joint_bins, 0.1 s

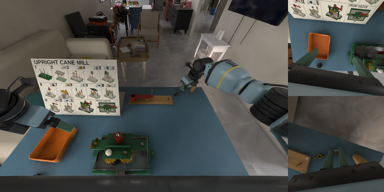R joints 100 30 -82 54 82 -69 -8, 691 -267 32, 22 15 -96, 51 -86 -1, 17. L joints 116 80 -80 143 92 -91 53, 342 311 185, 16 -2 -99, -18 -98 -1, 110. Torso joints 427. Base. Head 0 48. Camera 182 0 514, 67 0 -74, 0 -100 0

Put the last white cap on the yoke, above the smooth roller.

129 133 129 143 129 124 124 0 128 128 128 128 128 128 128 255 128 128 128 128 128 128
